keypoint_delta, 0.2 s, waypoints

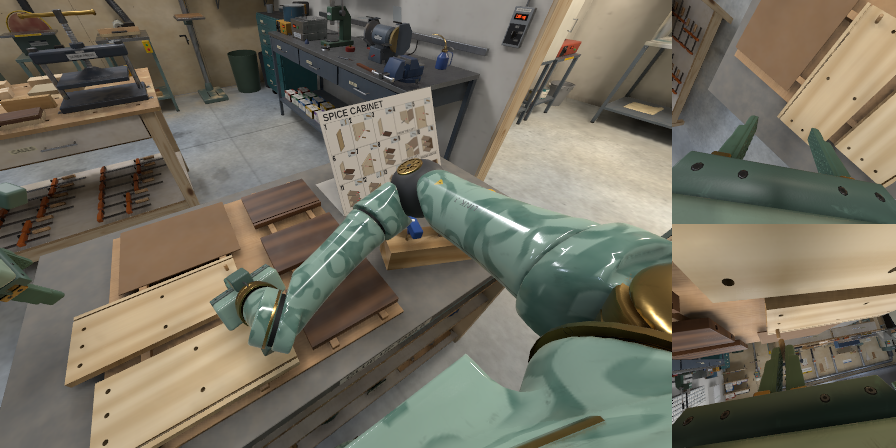R -208 450 287, -61 50 62, -71 0 -70, 6. L -464 341 219, -19 93 33, 78 34 -53, 70. Base. Head -30 45. Camera 1404, 0 71 71, 100 0 0

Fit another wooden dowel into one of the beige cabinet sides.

R502510500495501497503501505 L500500500 B500500500 E501500
